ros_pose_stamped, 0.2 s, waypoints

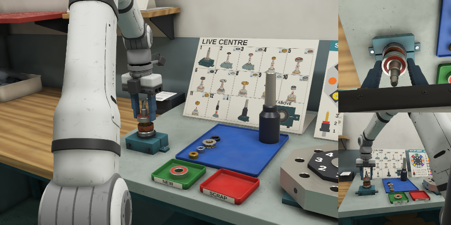R 523 289 102, 0 0 -100, 5 -100 0, 46. Base. Camera -218 -379 446, 75 58 -32, 60 -80 -6
pose: {position: {x: 0.5227, y: 0.2894, z: 0.1022}, orientation: {x: 1.000, y: 0.027, z: 0.000, w: 0.000}}
gripper: {position: 0.0461}
base: {forward: 0.0000, left: 0.0000, turn_left: 0.000}

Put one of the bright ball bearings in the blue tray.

pose: {position: {x: 0.5230, y: 0.2895, z: 0.1357}, orientation: {x: 1.000, y: 0.027, z: 0.001, w: 0.000}}
gripper: {position: 0.0361}
